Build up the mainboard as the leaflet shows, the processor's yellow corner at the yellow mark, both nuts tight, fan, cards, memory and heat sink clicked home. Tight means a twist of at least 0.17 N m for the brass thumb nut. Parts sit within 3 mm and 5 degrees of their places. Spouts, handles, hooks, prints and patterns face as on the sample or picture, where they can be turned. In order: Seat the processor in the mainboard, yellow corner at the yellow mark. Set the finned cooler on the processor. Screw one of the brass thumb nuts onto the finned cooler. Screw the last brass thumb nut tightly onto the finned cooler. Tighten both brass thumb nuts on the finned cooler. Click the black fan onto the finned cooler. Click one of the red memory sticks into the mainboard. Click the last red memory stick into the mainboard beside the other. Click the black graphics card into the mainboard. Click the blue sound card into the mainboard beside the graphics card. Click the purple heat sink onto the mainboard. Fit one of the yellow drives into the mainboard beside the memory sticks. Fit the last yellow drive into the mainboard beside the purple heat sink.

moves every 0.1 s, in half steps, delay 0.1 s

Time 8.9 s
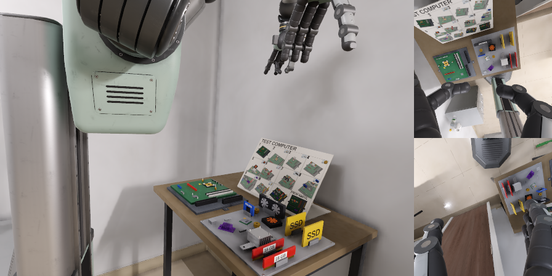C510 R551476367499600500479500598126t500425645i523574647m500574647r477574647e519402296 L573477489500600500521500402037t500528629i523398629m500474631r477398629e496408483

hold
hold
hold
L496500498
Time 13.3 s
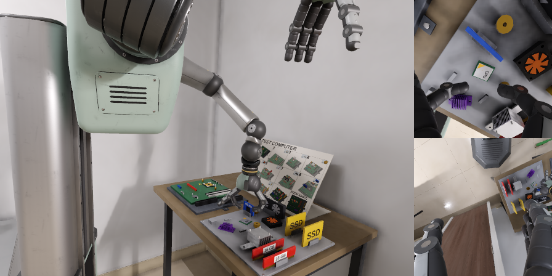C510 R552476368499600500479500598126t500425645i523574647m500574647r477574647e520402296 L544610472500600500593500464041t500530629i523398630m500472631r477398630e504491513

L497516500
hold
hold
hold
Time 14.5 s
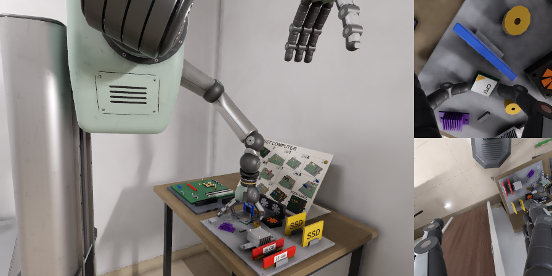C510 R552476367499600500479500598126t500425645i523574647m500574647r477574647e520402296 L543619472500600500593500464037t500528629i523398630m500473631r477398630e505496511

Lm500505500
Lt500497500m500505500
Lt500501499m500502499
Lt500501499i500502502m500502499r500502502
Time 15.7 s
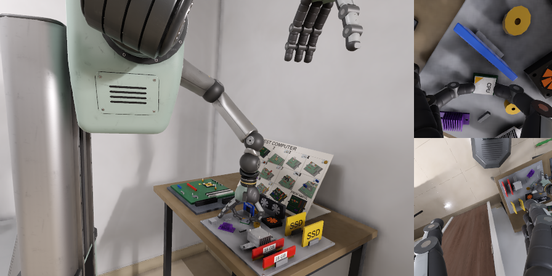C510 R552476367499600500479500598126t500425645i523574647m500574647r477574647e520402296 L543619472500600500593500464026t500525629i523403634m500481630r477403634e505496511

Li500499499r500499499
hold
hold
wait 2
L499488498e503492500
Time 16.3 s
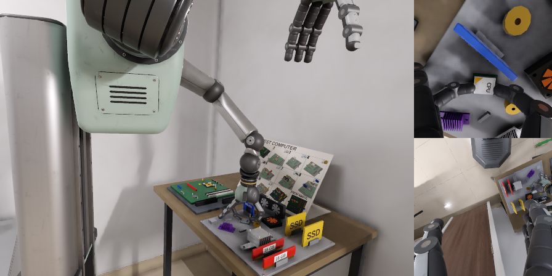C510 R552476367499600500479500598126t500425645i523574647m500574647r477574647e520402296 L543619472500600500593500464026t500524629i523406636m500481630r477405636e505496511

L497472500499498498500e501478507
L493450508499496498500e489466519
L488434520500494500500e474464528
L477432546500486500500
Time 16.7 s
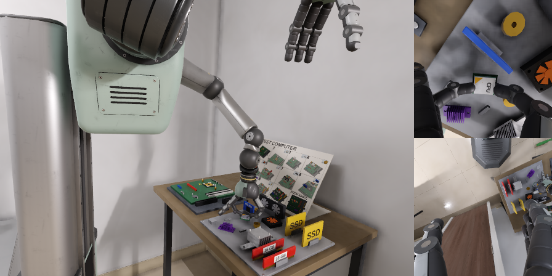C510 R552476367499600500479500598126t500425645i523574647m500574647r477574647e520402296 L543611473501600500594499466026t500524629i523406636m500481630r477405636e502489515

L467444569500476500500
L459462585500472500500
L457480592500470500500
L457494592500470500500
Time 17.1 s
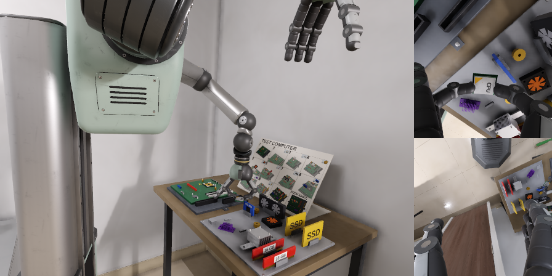C510 R552476367499600500479500598126t500425645i523574647m500574647r477574647e520402296 L535601489501600500599499483026t500524629i523406636m500481630r477405636e485483524

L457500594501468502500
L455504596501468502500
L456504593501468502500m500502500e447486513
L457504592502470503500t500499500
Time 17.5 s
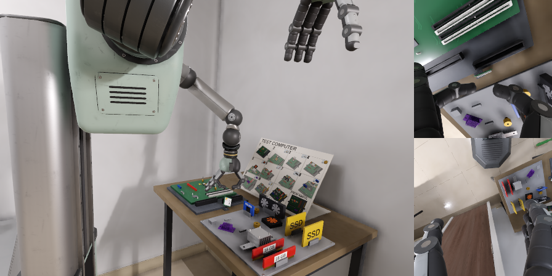C510 R552476368499600500479500598126t500425645i523574647m500574647r477574647e520402296 L526601510500600500600500507022t500523628i523406636m500483630r477405636e470481529

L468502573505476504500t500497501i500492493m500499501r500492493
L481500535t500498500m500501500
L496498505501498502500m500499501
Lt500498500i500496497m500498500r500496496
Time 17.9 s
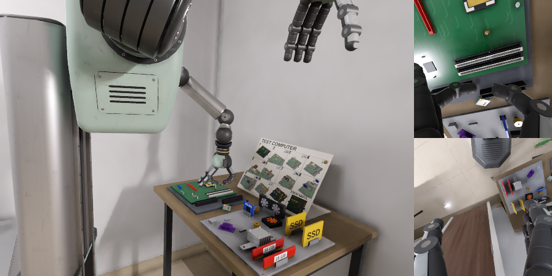C510 R552476368499600500479500598126t500425645i523574647m500574647r477574647e520402296 L520602523498600502598501521020t500521629i523402633m500484630r477401633e467481529

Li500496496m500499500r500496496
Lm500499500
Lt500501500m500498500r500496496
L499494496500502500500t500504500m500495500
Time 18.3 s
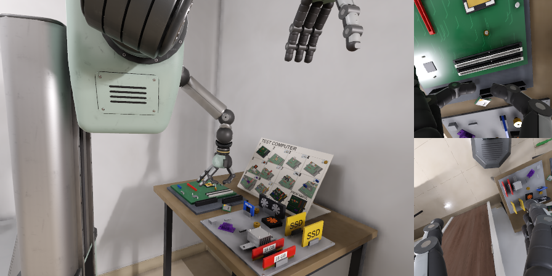C510 R552476368499600500479500598126t500425645i523574647m500574647r477574647e520402296 L520602522498600502598502521020t500520629i523399630m500482630r477401633e467481529

L501490489500504500500t500506500i500499499m500494500
L505496471500510500500
L510506451500518500500r500496496
L515514441502522503500
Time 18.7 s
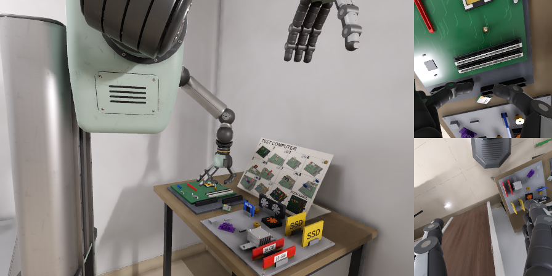C510 R552476368499600500479500598126t500425645i523574647m500574647r477574647e520402296 L521602518498600502599502515030t500525629i523398629m500477630r477402633e469481529

L515520438506524508500
L514522443511524511500
L515520448514522515500r500496496
L511520456514518515500
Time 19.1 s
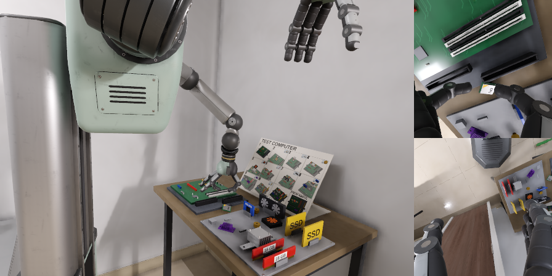C510 R552476368499600500479500598126t500425645i523574647m500574647r477574647e520402297 L525606506492599509600509498032t500526629i523398629m500476630r477402633e485485524

L509520463514514512500
L505520474512510509500r500494494
L501518484e540510477
L498512491501502502500e520508487
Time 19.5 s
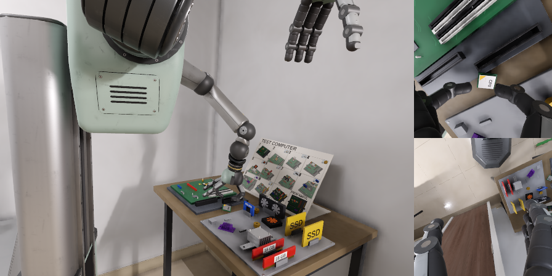C510 R552476367499600500479500598126t500425645i523574647m500574647r477574647e520402296 L527611500485597518598517489032t500526629i523398629m500476630r477402633e497489518

Lr500496496e508504494
hold
hold
L500510500
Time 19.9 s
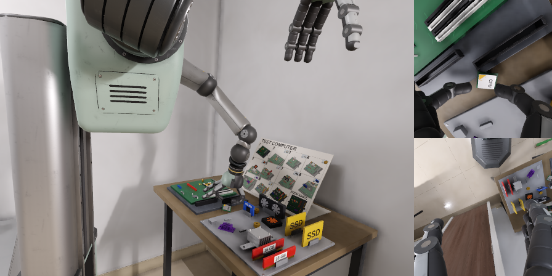C510 R552476368499600500479500598126t500425645i523574647m500574647r477574647e520402296 L527612499485597519598518489032t500526629i523398629m500476630r477401633e498490517

L500522500503500500500
L499526498r500496496
L499522498
L497514500
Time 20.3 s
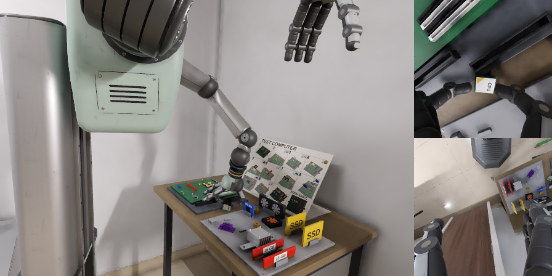C510 R552476367499600500479500598126t500425645i523574647m500574647r477574647e520402296 L527617499484597520598518489032t500526629i523398629m500476630r477402633e500493515

L497506500t500498500m500501500
L499502498500502500500t500495500m500505500
hold
Lt500496500m500505500
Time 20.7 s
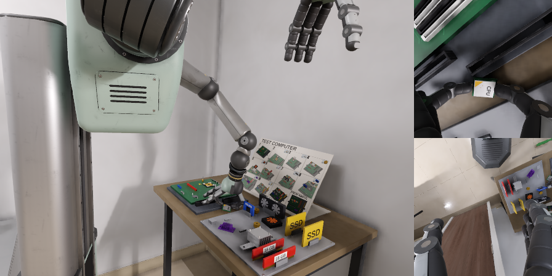C510 R552476368499600500479500598126t500425645i523574647m500574647r477574647e520402296 L527619500484597520598518488027t500524629i523398629m500479630r477402633e500494515

Lt500501500m500501500
Lt500500499i500502502m500502499r500497497
Li500503503r500498499
Lt500499499i500504503m500503499r500499499
Li500505504r500499499
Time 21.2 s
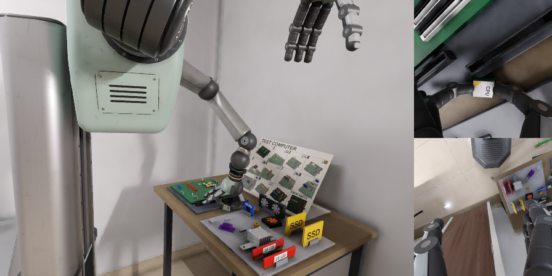C510 R552476368499600500479500598126t500425645i523574647m500574647r477574647e520402296 L527619499484597520598518488026t500524629i523400631m500480630r477402633e500494515

Li500505504r500501500
Lr500503502
Lr500504503
L499486498i500502502
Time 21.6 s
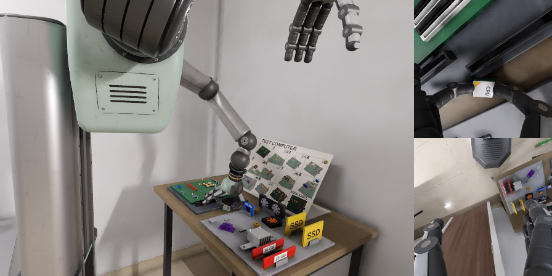C510 R552476367499600500479500598126t500425645i523574647m500574647r477574647e520402296 L527619499484597520598518488026t500524629i523404634m500480630r477404634e500494515

L497472502500498500500
L490458520500492500500
L482448545500484500500
L472452568499476498500i500499499
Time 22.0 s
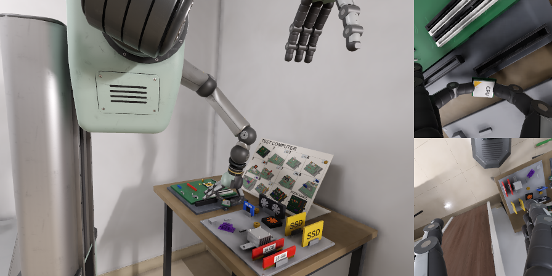C510 R552476367499600500479500598126t500425645i523574647m500574647r477574647e520402296 L525611504483597519598518494026t500524629i523405636m500480630r477406636e495489519

L465462588499468498500
L462474598500466500500
L463480599500466500500i500501500
L463484599498466497500
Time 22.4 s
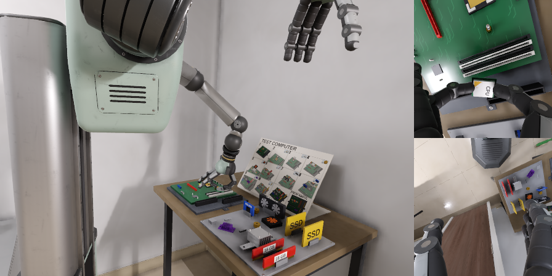C510 R552476368499600500479500598126t500425645i523574647m500574647r477574647e520402296 L518605525480597513597518519026t500524629i523405635m500480630r477406636e480484526

L464488594494466492500
L463492592493466491500
L463498592494466489500e463494508
L467514584496470488500e484504505
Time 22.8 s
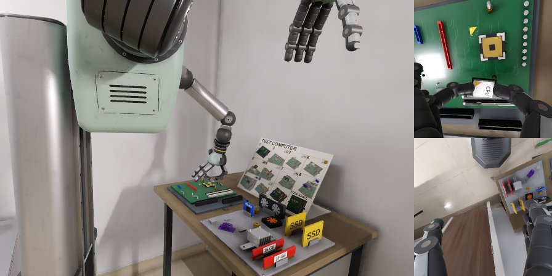C510 R552476368499600500479500598126t500425645i523574647m500574647r477574647e520402296 L510604545484599503590513542026t500524629i523406636m500480630r477406636e469482529

L474528571497476490500
L482532542498484494500
L494526512
L499514498
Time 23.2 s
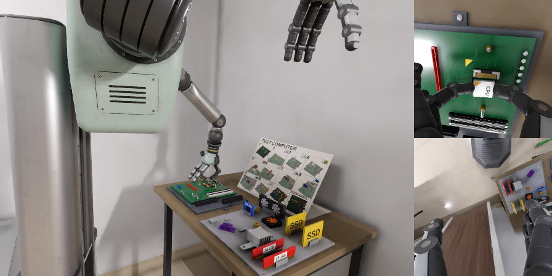C510 R552476368499600500479500598126t500425645i523574647m500574647r477574647e520402296 L506610556488599499584510553026t500524629i523406636m500480630r477406636e469485528

L499502496
hold
L496498498
hold
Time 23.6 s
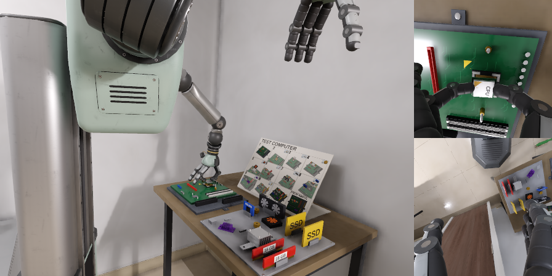C510 R552476367499600500479500598126t500425645i523574647m500574647r477574647e520402296 L506611556488599500584510553026t500524629i523406636m500480630r477406636e470486528

L498504497498500501500
L498508497497500500500
L499506498
L500502497
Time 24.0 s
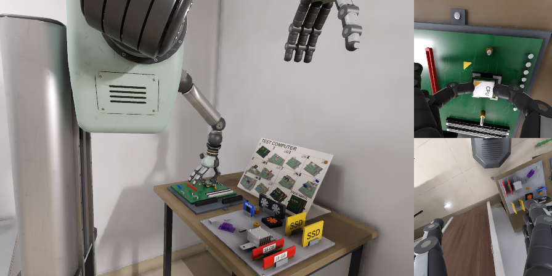C510 R552476368499600500479500598126t500425645i523574647m500574647r477574647e520402296 L506613556488599498584511553026t500524629i523406636m500480630r477406636e471487528

L501500494500500500500
L502500493
L502500493498500494500
L499502496495500486500
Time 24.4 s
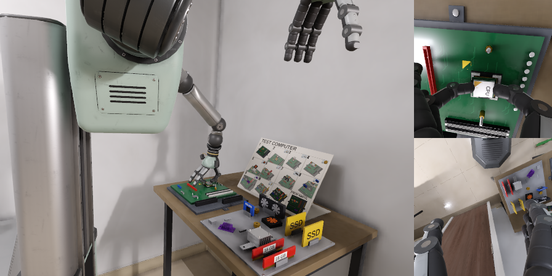C510 R552476368499600500479500598126t500425645i523574647m500574647r477574647e520402296 L507613555490599498584510553026t500524629i523406636m500480630r477406636e470487528

L496502498493498485500
L497500500493498485500
L500498500494500489500
L501498502499500496500
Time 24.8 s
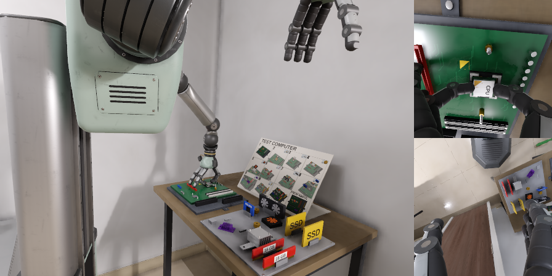C510 R551476368499600500479500598126t500425645i523574647m500574647r477574647e520402296 L507614555500600493585504553026t500524629i523406635m500480630r477406636e465487529

L503498500504500495500
L502500499505500496500t500499500i500501501m500502500
L499498498503500498500i500501501m500501500
Lt500501500m500500499
